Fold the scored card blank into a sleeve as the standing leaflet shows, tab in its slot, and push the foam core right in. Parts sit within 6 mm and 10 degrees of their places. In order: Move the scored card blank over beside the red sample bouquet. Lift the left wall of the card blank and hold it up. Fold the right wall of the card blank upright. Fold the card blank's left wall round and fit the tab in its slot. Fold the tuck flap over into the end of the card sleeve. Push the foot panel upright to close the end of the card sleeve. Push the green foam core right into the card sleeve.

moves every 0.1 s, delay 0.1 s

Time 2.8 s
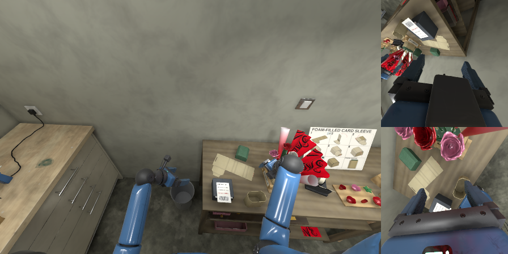C545 R600683343509595530551522417094e560655259 L487686345559571539432518571094e444657243 E500545

hold
E490499
E466497
E433494
E402492
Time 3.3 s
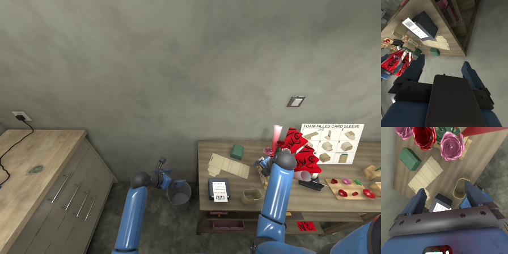C545 R590683351506595531557522421094e558655264 L478686343556571544426518565094e443657239 E495545

E382490
E378489
E391490
E420493
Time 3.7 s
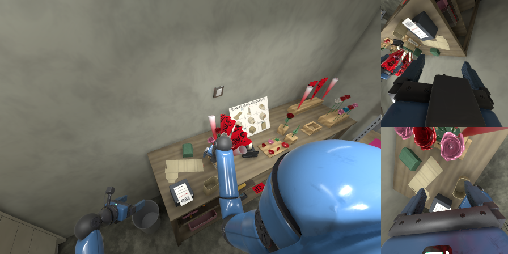C542 R521684380491595530588522458094e534656288 L426687320528571565404518522094e445658211 E467542

hold
hold
hold
hold
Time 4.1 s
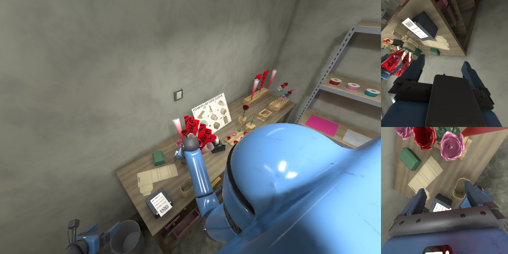C541 R489684381485595527595522477094e521656294 L409687302514571569402518501094e450658200 E455541

hold
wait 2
R485499488498495506460 L488510496497499498500
R471497476495491512460 L475521493493498497500
R467495471494489514460 L470525491492496497500
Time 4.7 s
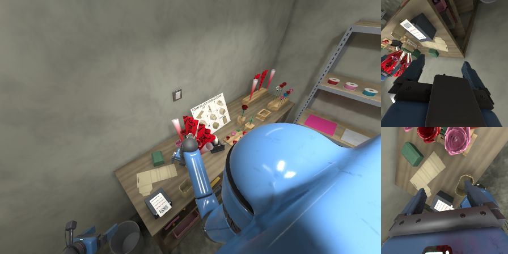C541 R484684378477594524594528482093e521656293 L404691301514573567402520499094e449658201 E454541

R467493470494489514460 L470524491493494498500
R469491469494489514460 L470524490493493499500
R472490467494488514473 L471524490492492500500
R474487466494488514500 L472523489492492500500
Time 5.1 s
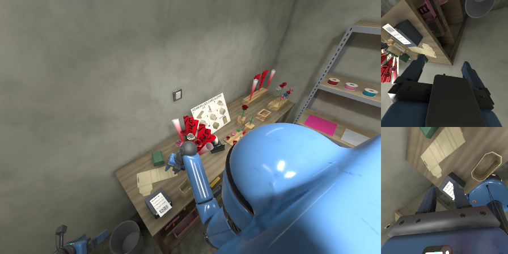C541 R470681365455589510589546494035e522657289 L391702297511579560403522488094e444658207 E454541

R475485466495488514500 L471523489493491501500
R477484466494488514500 L470523488493490501500
R479482465494489514500 L470523487492490501500
R481480464494489514500 L471523486492490502500
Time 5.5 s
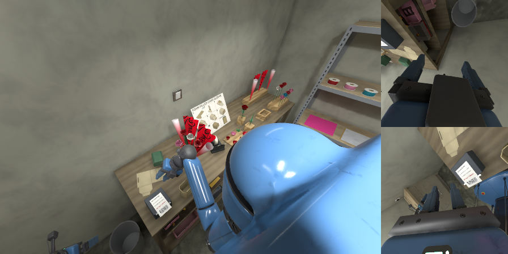C541 R459674350437577494577564505030e523658285 L378712292502586551406519472094e438657210 E454541

R483479465494488514500 L470522486492490503500
R487478465494488514500 L470521487493491503500
R489476464495488514500 L470521488494490503500
R491474464495488514500 L469521488494490504500
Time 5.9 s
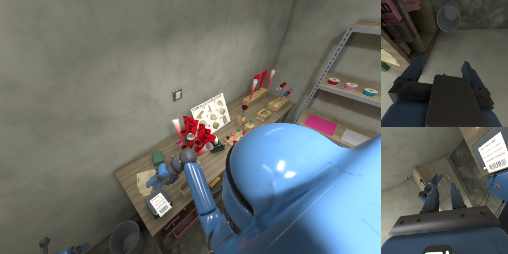C541 R452664334425561476561579511030e525658280 L364723286492591541411512457094e432655214 E454541

R493474464494488514500 L468520488494490504500
R496473465494488514500 L467519489495490505500
R498475468495489513500 L470518490496491506500
R500485481497493508500 L482510494498495504500
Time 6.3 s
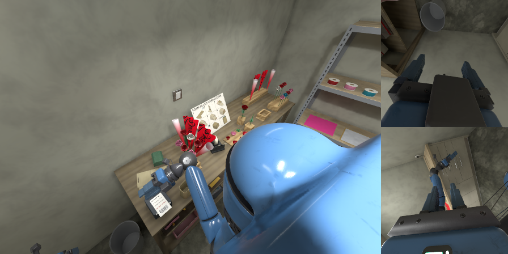C541 R449651316420540456538592514030e527658275 L349733281479593531419501442094e423651220 E454541

R501495494
R501499499 L500499500
hold
hold
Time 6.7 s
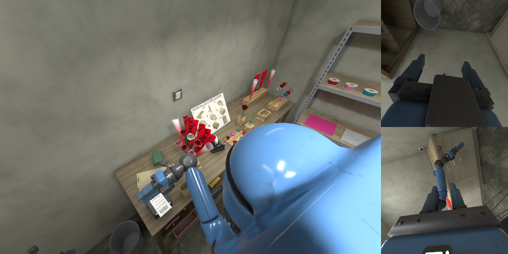C541 R449650314420537453535593514030e527658275 L347733280478593530419500441094e422651220 E454541

hold
B500497498
L500500500 B502489493
B503478485
B505467477
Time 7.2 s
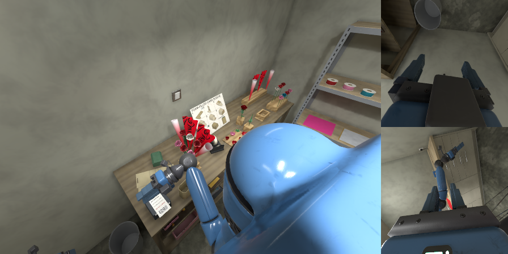C541 R450650315420538454536592514030e530658278 L348734282478593531419500441094e424651224 E454541

B506456470
B506448465
B506443462
B507441460
